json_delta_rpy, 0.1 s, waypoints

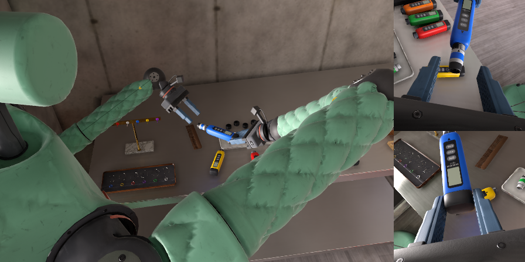R 750 163 213, -21 80 -56, 97 25 0, 34. L 700 344 250, 21 -77 -60, -97 -26 0, 48. Camera 29 -465 1085, 49 58 -66, 73 -68 -6

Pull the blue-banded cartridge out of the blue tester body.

{"right": {"position": {"x": 0.4, "y": -0.3, "z": -0.3}, "rotation": {"roll": 0.2, "pitch": 0.0, "yaw": 0.0}, "grip": 0.00}, "left": {"position": {"x": 1.9, "y": -6.9, "z": -6.8}, "rotation": {"roll": 0.0, "pitch": -0.1, "yaw": 0.5}}}
